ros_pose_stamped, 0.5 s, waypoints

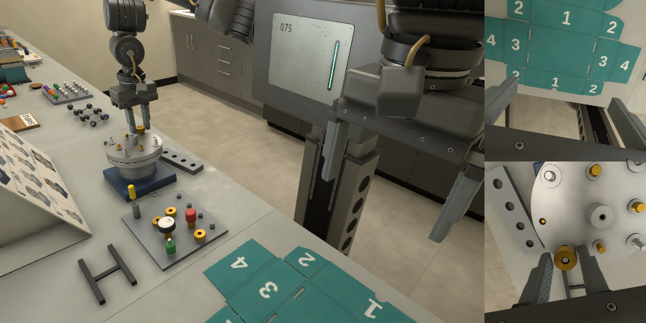R 408 -325 138, 0 0 -100, 100 10 0, 31. L 424 345 323, 0 0 -100, 0 -100 0, 110. Base. Camera 697 438 517, -56 -63 -53, -76 65 3
right_pose: {position: {x: 0.4084, y: -0.3250, z: 0.1379}, orientation: {x: 0.671, y: 0.741, z: 0.000, w: 0.000}}
right_gripper: {position: 0.0314}
left_pose: {position: {x: 0.4237, y: 0.3455, z: 0.3233}, orientation: {x: 1.000, y: 0.000, z: 0.000, w: 0.000}}
left_gripper: {position: 0.1100}
base: {forward: 0.0000, left: 0.0000, turn_left: 0.000}

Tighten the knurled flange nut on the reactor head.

right_pose: {position: {x: 0.4086, y: -0.3243, z: 0.1378}, orientation: {x: 0.325, y: 0.946, z: 0.000, w: 0.001}}
right_gripper: {position: 0.0004}
left_pose: {position: {x: 0.4239, y: 0.3455, z: 0.3234}, orientation: {x: 1.000, y: 0.000, z: 0.000, w: 0.000}}
